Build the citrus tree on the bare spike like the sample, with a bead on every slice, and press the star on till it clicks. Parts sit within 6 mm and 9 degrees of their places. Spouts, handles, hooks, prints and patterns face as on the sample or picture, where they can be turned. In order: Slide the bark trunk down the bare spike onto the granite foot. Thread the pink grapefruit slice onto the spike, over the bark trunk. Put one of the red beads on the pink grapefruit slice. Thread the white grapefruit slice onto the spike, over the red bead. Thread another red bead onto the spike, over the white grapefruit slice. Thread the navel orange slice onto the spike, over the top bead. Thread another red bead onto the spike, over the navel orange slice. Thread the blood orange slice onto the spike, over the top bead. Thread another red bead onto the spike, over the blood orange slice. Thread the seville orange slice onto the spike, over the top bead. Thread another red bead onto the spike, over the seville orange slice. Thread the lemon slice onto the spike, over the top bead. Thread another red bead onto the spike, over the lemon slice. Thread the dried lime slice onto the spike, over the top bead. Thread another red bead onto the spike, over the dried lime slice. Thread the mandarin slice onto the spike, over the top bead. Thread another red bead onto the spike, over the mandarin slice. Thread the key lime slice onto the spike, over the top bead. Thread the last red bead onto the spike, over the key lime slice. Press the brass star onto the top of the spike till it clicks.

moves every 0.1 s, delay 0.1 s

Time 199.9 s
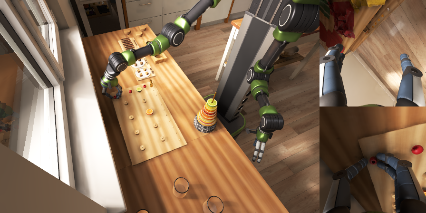C552 R435695419503600497597498526019t500481645i512516647m488516647e520632477 L634732349491589455540545580126t500575645i512426647m488426647e648680445

Rt500504500i500495500m500494500
Rt500504500i500495500m500494500
Rt500499500i500495500m500499500
Rt500502499i500499499m500498499
R501498501t500506498i500497499m500496498
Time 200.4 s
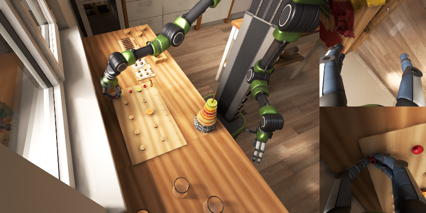C552 R435695419503600497597498526010t500483646i512511647m488511648e520632477 L634732349491589455540545580126t500575645i512426647m488426647e648680445

R501487501t500508497i500497498m500494497
R504474500t500506498m500496498
R517462496499498501500t500505498m500495498
R532456491500495500500
R548457485499492500500m500494498
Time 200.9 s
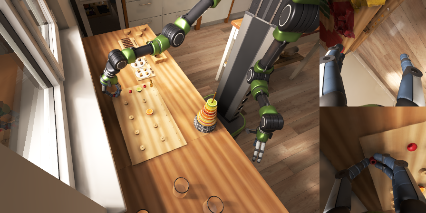C552 R436689419503600497597498526009t500485645i512510646m488511647e521634477 L634732349491589455540545580126t500575645i512426647m488426647e648680445

R559461481500490500500t500506498i500496498
R564465479500489500500
R567467478500488500500
R567467478500488499500i500496499
R567468478499488499500
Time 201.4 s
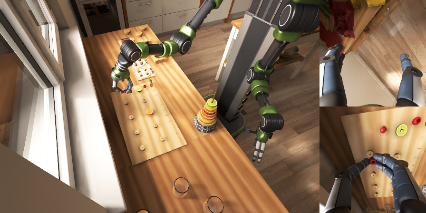C552 R456675412502600497593499538008t500485645i512510646m488511647e532645476 L634732349491589455540545580126t500575645i512426647m488426647e648680445

R567468478499489499500
R567468478499489499500
R567468479500489499500
R567467479500489499500
R567467479500488499500
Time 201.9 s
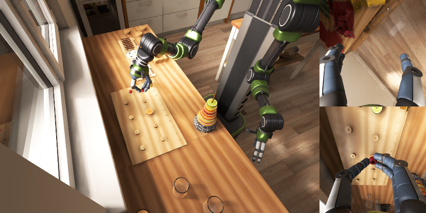C552 R484661402503600496585499552008t500485645i512510646m488511647e545651471 L634732349491589455540545580126t500575645i512426647m488426647e648680445

R567468478499488499500
R567468478499488499500
R567468478499489499500
R566468479500489500500
R566467479500489500500
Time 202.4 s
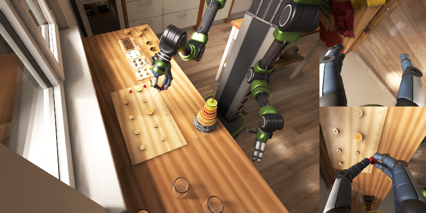C552 R507650395504600496577500564008t500485645i512510646m488511647e552650465 L634732349491589455540545580126t500575645i512426647m488426647e648680445

R566467479499489500500
R566467479499489499500
R566468479499489499500
R566468479500489499500
R564472480500490499500
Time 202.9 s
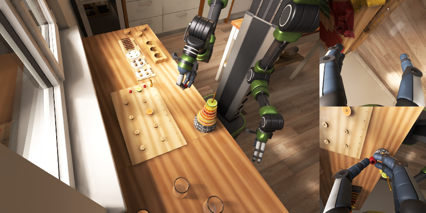C552 R532638386505600496567500574008t500485645i512510646m488511647e562646456 L634732349491589455540545580126t500575645i512426647m488426647e648680445

R561477481500491500500
R554484484499493500500
R546491486
R535495490
R526498493
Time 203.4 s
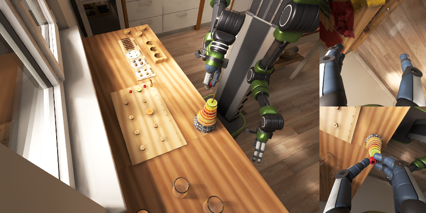C552 R556630378505600496558500581008t500485645i512510646m488511647e574640449 L634732349491589455540545580126t500575645i512426647m488426647e648680445

R516499496
hold
hold
hold
hold
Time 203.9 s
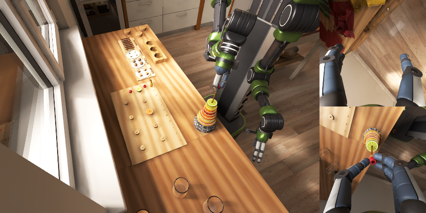C552 R561630376505600496558500582008t500485645i512510646m488511647e576640448 L634732349491589455540545580126t500575645i512426647m488426647e648680445

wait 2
R499506501
R499512501
R499518501
R499519501
R500521501
